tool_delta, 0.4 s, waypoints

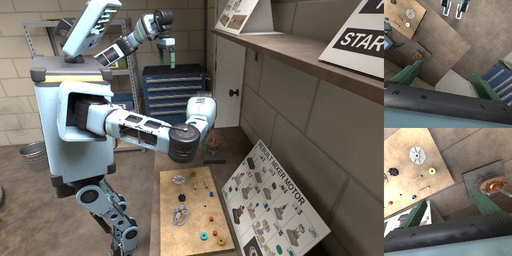R 46 536 850, 0 100 0, 11 -1 99, 99. L -132 230 1106, 0 100 0, -54 0 84, 110. Base. Camera 1547, -1 48 88, 100 2 0

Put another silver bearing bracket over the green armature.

R538354538500500512499 L500500500 B500500500
